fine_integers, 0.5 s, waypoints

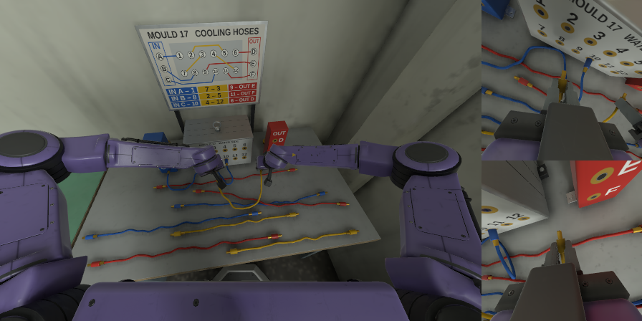R 568 -97 915, 40 18 -90, 7 -98 -16, 15. L 518 116 970, 43 3 -90, 36 -92 14, 15. Base. Head 0 52. Camera 126 0 1537, 62 0 -79, 0 -100 0
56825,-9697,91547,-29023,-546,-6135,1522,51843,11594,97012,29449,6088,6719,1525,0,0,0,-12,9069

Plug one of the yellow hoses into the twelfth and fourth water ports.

58686,-2580,91083,-28779,-1475,-5990,22,51875,14168,98055,29209,2739,6444,25,0,0,-3,16,9051
